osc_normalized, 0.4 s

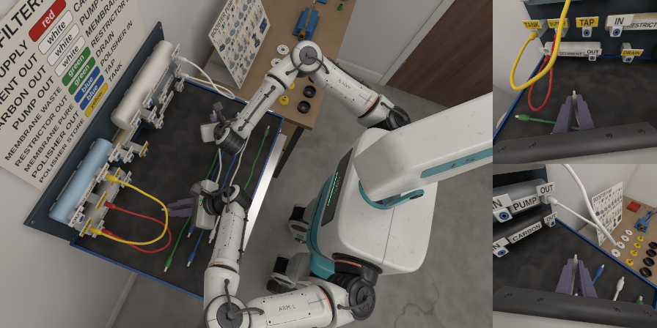R 552 -165 63, 40 -58 -71, -82 -57 0, 12. L 547 177 55, 68 21 -71, 29 -96 0, 12. Base. Camera 343 349 1030, 5 -38 -92, -93 -36 10

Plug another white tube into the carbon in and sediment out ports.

[0.051, 0.125, 0.066, -0.002, -0.001, 0.474, 1.00, 0.019, -0.037, 0.052, 0.002, -0.001, -0.122, 0.99, 0.000, 0.000, 0.000]
